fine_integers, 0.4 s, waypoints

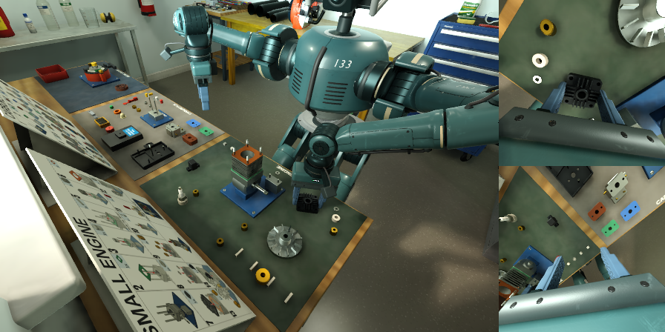R 372 -232 187, 0 1 -100, -54 -84 -1, 68. L 353 156 13, -1 -1 -100, 54 -84 0, 58. Base. Camera 791 319 528, -56 -49 -67, -67 74 2
37219,-23235,18655,-30089,8757,78,6812,35271,15591,1333,30105,8854,-134,5769,0,0,0

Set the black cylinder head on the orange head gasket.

37219,-23234,18655,-30090,8756,77,6812,35408,15440,4999,29694,10161,-146,4776,2,1,0
